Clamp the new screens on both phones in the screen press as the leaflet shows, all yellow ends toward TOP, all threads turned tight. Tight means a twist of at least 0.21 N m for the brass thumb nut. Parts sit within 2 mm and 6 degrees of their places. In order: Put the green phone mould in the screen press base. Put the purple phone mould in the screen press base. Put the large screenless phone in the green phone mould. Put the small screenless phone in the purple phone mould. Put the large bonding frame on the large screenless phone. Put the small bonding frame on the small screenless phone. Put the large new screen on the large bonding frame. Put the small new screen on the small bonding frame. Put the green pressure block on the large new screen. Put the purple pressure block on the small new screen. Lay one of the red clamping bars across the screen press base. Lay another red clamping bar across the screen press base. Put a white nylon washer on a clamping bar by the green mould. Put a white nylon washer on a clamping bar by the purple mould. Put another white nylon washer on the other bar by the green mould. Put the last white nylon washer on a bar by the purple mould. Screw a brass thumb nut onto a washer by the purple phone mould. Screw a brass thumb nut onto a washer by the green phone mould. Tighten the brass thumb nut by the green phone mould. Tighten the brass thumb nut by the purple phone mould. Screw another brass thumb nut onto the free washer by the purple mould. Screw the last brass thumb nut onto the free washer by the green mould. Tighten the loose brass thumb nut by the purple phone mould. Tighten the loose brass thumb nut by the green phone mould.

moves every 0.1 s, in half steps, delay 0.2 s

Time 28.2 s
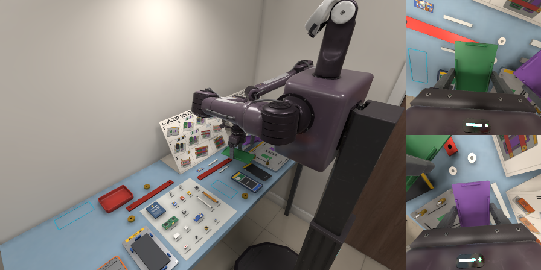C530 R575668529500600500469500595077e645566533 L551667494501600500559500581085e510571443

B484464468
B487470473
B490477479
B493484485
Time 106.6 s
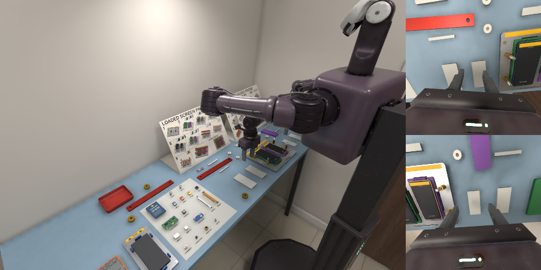C530 R639668552500600500571500571070e701568525 L556668480501600500584500555044e508568433

R581498559
R581498561
R579498559
R577496559
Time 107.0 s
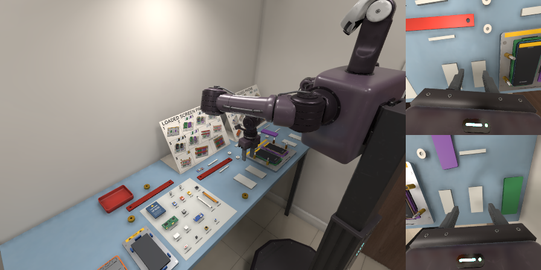C530 R657668566500600500571500571070e707567521 L556668480501600500584500555044e508568433

R570496552
R559498543
R542498530
R527498518
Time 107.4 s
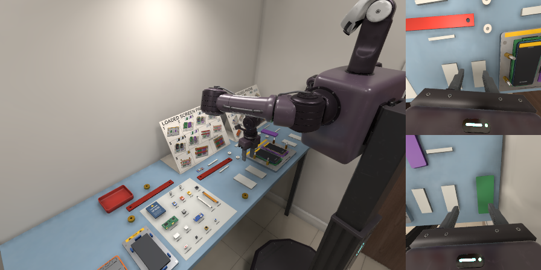C530 R673668578500600500571500571070e708567521 L556668480501600500584500555044e508568433

R511498507
hold
hold
hold
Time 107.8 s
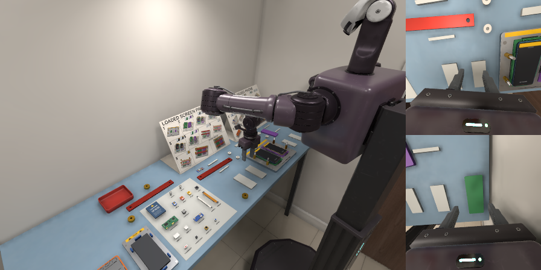C530 R676668581500600500571500571070e708567521 L556668480501600500584500555044e508568432

hold
R498496496
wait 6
R500506498
R502516500
